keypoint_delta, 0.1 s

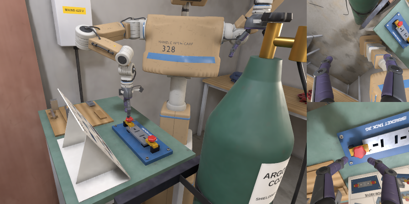R -121 448 908, 0 100 0, 29 0 -96, 49, tips 0 -33 146, 0 33 147. L 392 106 769, 0 100 0, -98 0 18, 126, tips 0 75 146, 0 -74 147. Base. Camera 560, 2 39 92, 100 -4 0

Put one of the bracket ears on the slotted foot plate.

R457489502476500504526500497t500492500i500507500 L500500500501500500501500500
